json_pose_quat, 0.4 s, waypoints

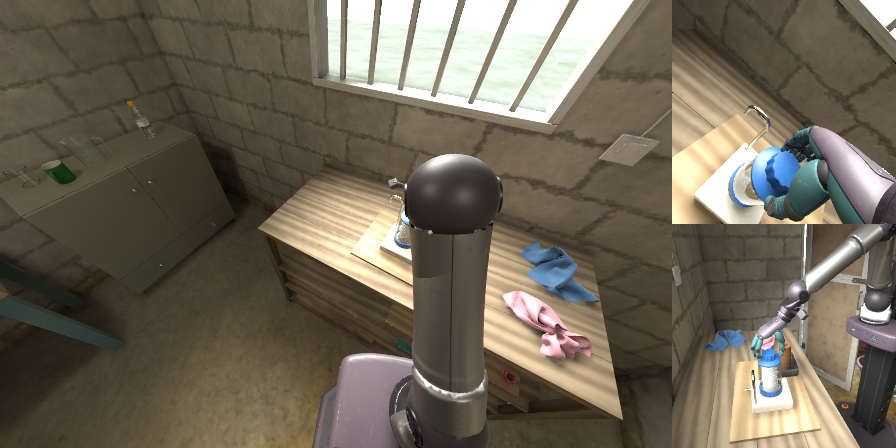R 628 6 211, -2 0 -100, 97 -23 -2, 65, tips 15 7 124, 21 87 126, 4 87 125, -12 86 122, -27 88 109. Base. Camera 19 170 796, 65 13 -75, 20 -98 0
{"arm": {"position": [0.628, 0.006, 0.211], "rotation": [0.005, -0.783, -0.622, 0.006], "gripper": 0.065, "thumb": [0.015, 0.007, 0.124], "index": [0.021, 0.087, 0.126], "middle": [0.004, 0.087, 0.125], "ring": [-0.012, 0.086, 0.122], "little": [-0.027, 0.088, 0.109]}, "base": [0.000, 0.000, 0.000]}

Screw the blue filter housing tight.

{"arm": {"position": [0.629, 0.004, 0.215], "rotation": [0.002, -0.532, -0.847, 0.003], "gripper": 0.064, "index": [0.021, 0.086, 0.126]}, "base": [0.000, -0.001, 0.000]}
